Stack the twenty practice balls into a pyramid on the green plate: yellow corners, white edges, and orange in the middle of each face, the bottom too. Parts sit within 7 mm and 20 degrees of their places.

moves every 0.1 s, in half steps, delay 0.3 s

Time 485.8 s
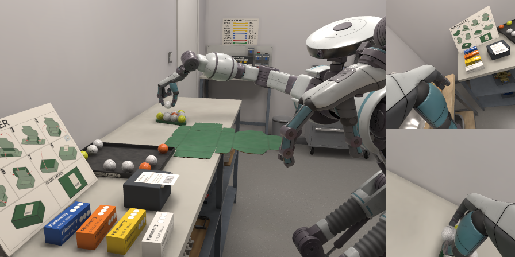C515 R465591696500600500407500536023t521527653i523585654m509555579e598558717 L559552402499600500598501519119t521514652i530370654m506370654e665575379

R537504600502514500500
R529506581502514500500
R520506560500512500500t502511498m500501500
R511504531
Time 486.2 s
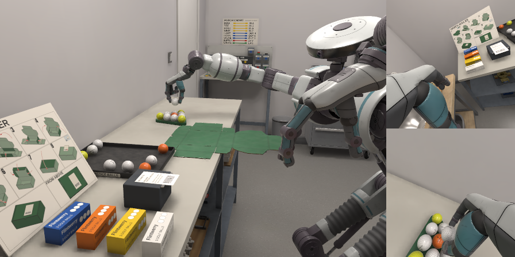C515 R473591719500600500411500545023t521527653i523585654m509555579e607562719 L559552402499600500598501519119t521514652i530370654m506370654e665575379

hold
hold
hold
R498522500502502498500
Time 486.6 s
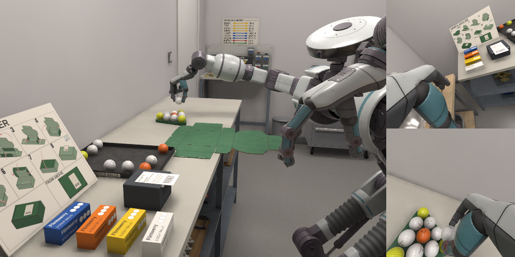C515 R477592729500600499414500551023t522527653i523585654m509556579e612563720 L559552402499600500598501519119t521514652i530370654m506370654e665575379

R498544502t501508499i501493499
R500552500502502500500t500503500i500498500
R500540500t500499500i500501500
R502528500
